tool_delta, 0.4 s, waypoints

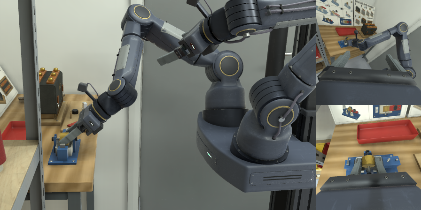R -260 502 1213, -76 65 -7, -10 0 100, 37. L 51 197 1097, -60 45 66, 53 -40 75, 110. Base. Camera 551, 1 30 95, 100 -3 0

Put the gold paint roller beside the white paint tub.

R500500500500500500512 L500500500500500500500 B500500500
